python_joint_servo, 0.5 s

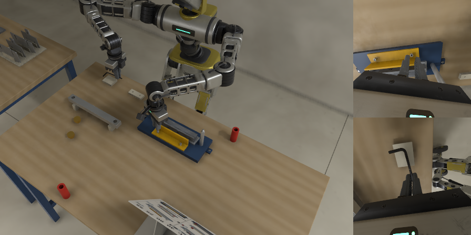R joints 109 67 -111 130 -88 84 153, 336 -254 56, 1 -3 -100, -100 3 -1, 4. L joints 96 16 -95 64 96 -89 -160, 548 83 81, 0 0 -100, -47 -88 0, 14. Torso joints 362. Base. Camera 1251 502 1119, -58 -27 -77, -43 90 1
right.servo_j([1.900, 1.170, -1.942, 2.262, -1.534, 1.459, 2.671])
right.gripper.move(0.004)
left.servo_j([1.672, 0.275, -1.666, 1.121, 1.683, -1.551, -2.795])
left.gripper.move(0.014)
torso.move(0.362)
base.move(0.000, 0.000, 0.000)

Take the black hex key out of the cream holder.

right.servo_j([2.014, 0.950, -1.891, 2.380, -1.575, 1.529, 2.092])
right.gripper.move(0.000)
left.servo_j([1.808, 0.252, -1.683, 1.210, 1.747, -1.732, -2.039])
left.gripper.move(0.022)
